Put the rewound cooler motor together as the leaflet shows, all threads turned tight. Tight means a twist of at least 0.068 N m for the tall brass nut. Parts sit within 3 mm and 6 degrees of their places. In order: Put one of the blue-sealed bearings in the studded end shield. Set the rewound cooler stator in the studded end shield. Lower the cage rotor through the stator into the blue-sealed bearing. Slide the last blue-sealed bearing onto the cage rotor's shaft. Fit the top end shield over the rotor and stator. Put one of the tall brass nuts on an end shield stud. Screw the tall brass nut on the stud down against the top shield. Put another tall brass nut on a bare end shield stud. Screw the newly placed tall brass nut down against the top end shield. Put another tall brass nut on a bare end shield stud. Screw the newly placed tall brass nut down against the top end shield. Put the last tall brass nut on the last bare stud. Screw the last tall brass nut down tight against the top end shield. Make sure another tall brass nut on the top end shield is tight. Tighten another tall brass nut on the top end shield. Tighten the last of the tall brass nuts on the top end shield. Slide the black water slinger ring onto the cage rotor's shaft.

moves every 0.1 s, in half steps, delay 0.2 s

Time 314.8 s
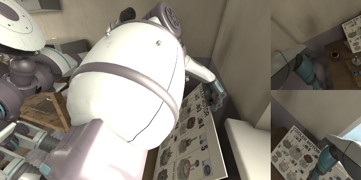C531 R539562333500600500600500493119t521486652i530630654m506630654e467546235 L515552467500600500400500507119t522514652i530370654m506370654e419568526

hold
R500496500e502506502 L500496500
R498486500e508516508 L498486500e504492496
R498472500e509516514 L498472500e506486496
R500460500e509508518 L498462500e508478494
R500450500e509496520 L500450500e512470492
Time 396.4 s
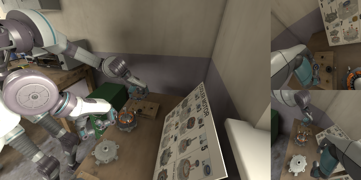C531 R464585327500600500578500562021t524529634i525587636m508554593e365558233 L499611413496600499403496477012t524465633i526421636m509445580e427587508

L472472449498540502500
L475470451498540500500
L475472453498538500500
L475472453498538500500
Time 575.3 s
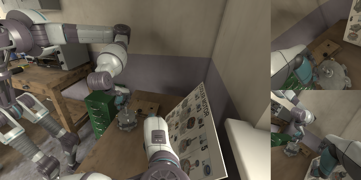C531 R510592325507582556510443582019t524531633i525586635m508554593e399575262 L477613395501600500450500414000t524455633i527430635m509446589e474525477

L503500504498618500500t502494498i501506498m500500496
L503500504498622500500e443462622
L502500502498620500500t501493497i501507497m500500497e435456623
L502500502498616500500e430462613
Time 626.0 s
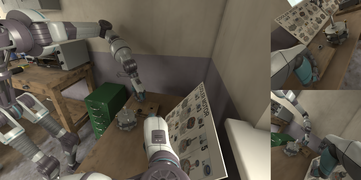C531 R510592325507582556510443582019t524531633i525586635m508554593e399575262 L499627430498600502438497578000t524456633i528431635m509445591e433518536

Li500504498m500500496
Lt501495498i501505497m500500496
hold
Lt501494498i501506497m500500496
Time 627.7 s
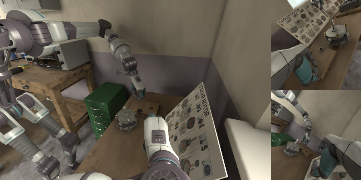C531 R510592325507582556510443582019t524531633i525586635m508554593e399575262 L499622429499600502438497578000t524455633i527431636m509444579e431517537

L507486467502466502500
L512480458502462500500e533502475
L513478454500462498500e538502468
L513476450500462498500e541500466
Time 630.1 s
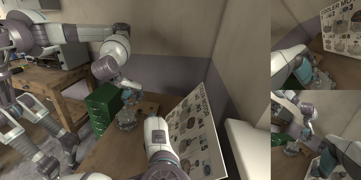C531 R510592325507582556510443582019t524531633i525586635m508554593e399575262 L492597380498600498421497439000t524455633i527431636m509444579e474521478

L480506471502470500500e517470435
L472516464502478500500e514474431
L475540467500488502500e511474436
L484554476e507486448
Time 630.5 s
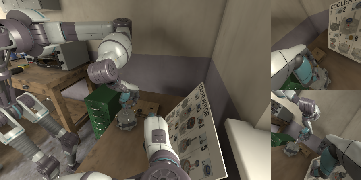C531 R510592325507582556510443582019t524531633i525586635m508554593e399575262 L488597375498600497436497423000t524455633i527431636m509444579e478515465

L492554489e504506471
L495542497500500500500e502518486
L500520500
hold
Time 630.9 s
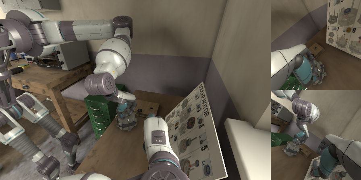C531 R510592325507582556510443582019t524531633i525586635m508554593e399575262 L484607370498600498441497420000t524455633i527431636m509444579e480513455

hold
hold
L498500500
L496502501
L496502501
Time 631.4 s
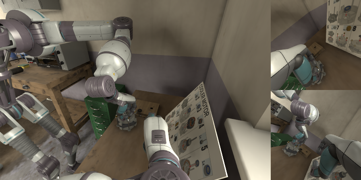C531 R510592325507582556510443582019t524531633i525586635m508554593e399575262 L484609370498600498441497419000t524455633i527431636m509444579e480515454

L498504500
hold
L498504500
L500504500
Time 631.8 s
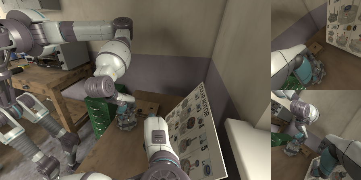C531 R510592325507582556510443582019t524531633i525586635m508554593e399575262 L484609370498600498441497419000t524455633i527431636m509444579e480515454

L500506500
hold
hold
hold
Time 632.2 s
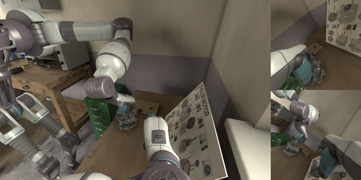C531 R510592325507582556510443582019t524531633i525586635m508554593e399575262 L484610370498600498441497419000t524455633i527431636m509444579e480516454

L500504500t501493497i501508496m500500499
L500510500500506500500
L500512502500538500500t502492497i502508496
L502508502500574500500e496468541
L502502502498594500500e491454560
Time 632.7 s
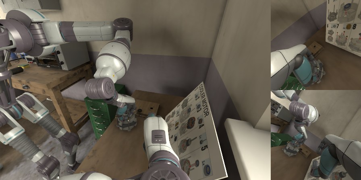C531 R510592325507582556510443582019t524531633i525586635m508554593e399575262 L484611370498600498440497420000t524455633i527431636m509444578e480516454

L504500501498598500500
L504500501498598500500e482460582
L504502499498598500500
L502502500498598500500e473472589
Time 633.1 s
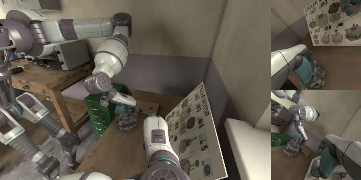C531 R510592325507582556510443582019t524531633i525586635m508554593e399575262 L485612370497600499406497467000t525455634i528431636m509444578e478509464

L502500498498598500500e468496596
L502502498498598502500
L502502498496592503500t501495497i501507496
L500500500496562501500t500498499i500503499
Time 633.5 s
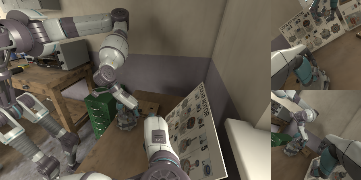C531 R510591325507582556510443582019t524531633i525586635m508554593e399575262 L486612370497600502406497534000t524455634i528431636m509444578e473504481

L498500500498524500500t500501500i500500501e491506522
L498500500504490497500i500499500e499532510
L498500500508466497500t500502500
L496500503514434496500t500502500i500498500e524526446
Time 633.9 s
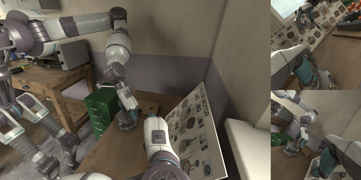C531 R510592325507582556510443582019t524531633i525586635m508554593e399575262 L486612370498600503430497572000t525455634i528431636m509444578e470502489

L496500501516408496500t500504500i500497500e537518406
L495500497518388495500t500504500i499494499m500501504e542522375
L497500496518378495500t500502500i499494499m500501507
L495498497517376493500i499497499m500499508e530528362
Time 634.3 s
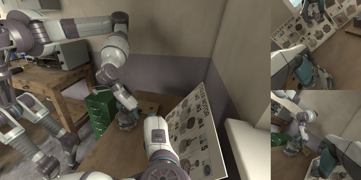C531 R510592325507582556510443582019t524531633i525586635m508554593e399575262 L485612371497600509407494537001t525458634i528428636m509444578e474508481

L496500499515378492500t499498500i499500500m500500511e522526372
L497496496513378492500t500494500i500505500e514518389
L495500497510376497500e507538422
L499498496506404499500t500495500i500505500
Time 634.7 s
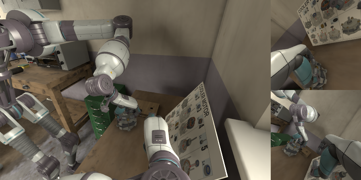C531 R510592325507582556510443582019t524531633i525586635m508554593e399575262 L484612371490599512411497455005t524459634i527423635m509445588e479513456

L500500498504448501500t500501499i501505500
Lt500502499i501505500
L500500500502500500500i500502500
L498500500500512500500t500497499i500502498m500500499
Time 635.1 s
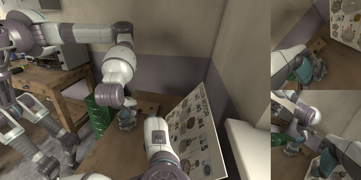C531 R510592325507582556510443582019t524531633i525586635m508554593e399575262 L483612370485599507455499411000t524454634i527429636m509445593e480520447

L498500500500526500500t500496499i500502498m500500496
L500500500500556500500t500496499e500470512
L502500502500592500500t501496498i501504498m500500496e500450524
L502498502498616500500t501495498m500500496e496438545
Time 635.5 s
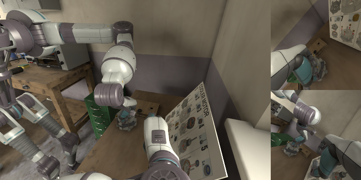C531 R510592325507582556510443582019t524531633i525586635m508554593e399576262 L483612370485598509450500413000t524455633i527431635m509445592e480519447

L501500504498624500500i501505498m500500496
L503500504498626500500t501494498m500500496e484444587
L502500502498626500500t501493497i501506497m500500496e479446602
L500500502498624500500i501507497m500500496e472452611
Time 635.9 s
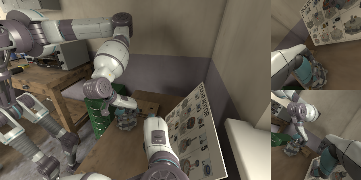C531 R510592325507582556510443582019t524531633i525586635m508554593e399576262 L484612370494598517405500469000t524455633i527430635m509445586e480509455

L500500502496620501500t501492496i501507496e467458608
L500500502496596501500t501496498i501505498m500500499
L501500504496554503500t500500499i500501500m500500502e479496564
L500500502498512502500t500501500i500501500e490530540
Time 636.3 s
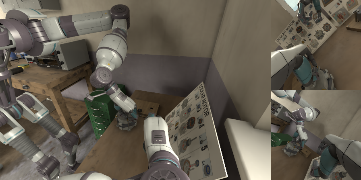C531 R510592325507582556510443582019t524531633i525586635m508554593e399575262 L485612370508598517410500544000t524454633i527430636m509445582e475498474

L500502502498480502500t500503501i500500499e499558520
L498504502498450500500t500503501i500499499e508574499
L498502502498416500500t500503500i500499499e521562448
L500498500500390500500t500504500i500497499
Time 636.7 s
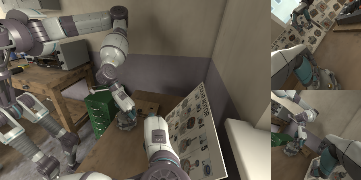C531 R510592325507582556510443582019t524531633i525586635m508554593e399575262 L486612370513598513429500570000t524454633i527430636m509445583e473502482

L497502496502380500500i500496500m500500501e530552390
L497500496504376499500t500501500m500501505e527536383
L497500496504374497500m500500507e522524386
L498500498504374499500t500496500i500503500m500500508e514500389
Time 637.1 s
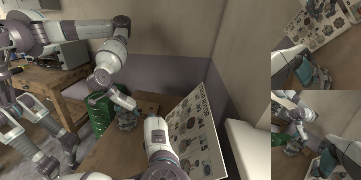C531 R510592325507582556510443582019t524531633i525586635m508554593e399575262 L485612371500599516400499506003t524459633i527426635m509445583e477514469

L498498498504372499500t500494500i500505500e509468396
L499496496504386499500i500505500e506452414
L499498496504430499500t500501500i501505500
Li500502500
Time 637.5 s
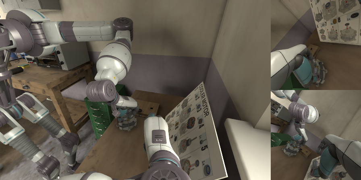C531 R510592325507582556510443582019t524531633i525586635m508554593e399575262 L483612370487599510431498427000t524456633i527427635m509446592e480514449

Lt500499499i500502499m500500499
Lt500497499i500503498m500500497
L500500500502504500500t501496499i501503498m500501496
L500500500500516500500t501495498i501504498m500500496e499486496
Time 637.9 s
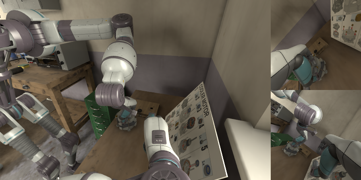C531 R510592325507582556510443582019t524531633i525586635m508554593e399576262 L483612370484599507456500410000t524456633i527430636m509446593e480511443

L500500500500540500500m500500496
L502500502500578500500t501494498i501505498m500500496e498462514
L502500502500608500500i501506497m500500496
L502500502498624500500t501493497i501507497m500500496e492444558
